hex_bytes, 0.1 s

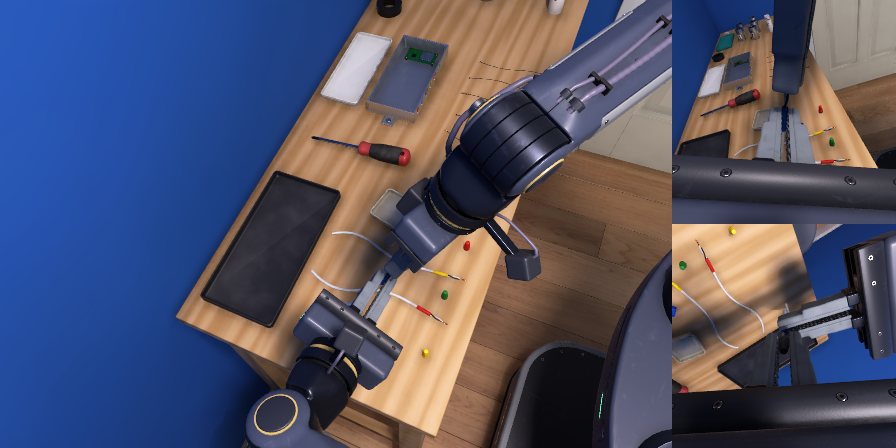R 16 568 267, -43 90 -6, -64 -35 -68, 10. L -7 604 258, 44 32 84, 77 34 -54, 5. Camera 811, -9 86 50, 99 11 0

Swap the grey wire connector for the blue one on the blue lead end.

8028097FF80E7FF53BFEE800800800800800800FFF
